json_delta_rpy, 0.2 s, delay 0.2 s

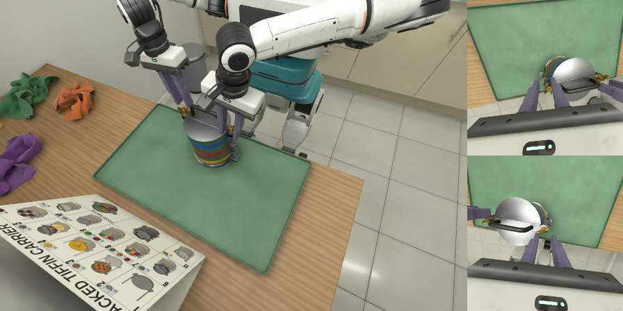R 434 -147 186, 0 15 -99, 0 -99 -15, 31. L 476 35 185, 0 -14 -99, 0 -99 14, 30. Base. Camera 782 253 679, -42 -30 -85, -47 88 -7

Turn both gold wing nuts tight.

{"right": {"position": {"x": 2.2, "y": 2.2, "z": 2.5}, "rotation": {"roll": -0.1, "pitch": 0.3, "yaw": -1.4}, "grip": 0.11}, "left": {"position": {"x": -1.3, "y": -1.9, "z": 2.0}, "rotation": {"roll": 0.1, "pitch": -0.2, "yaw": -1.5}, "grip": 0.11}}
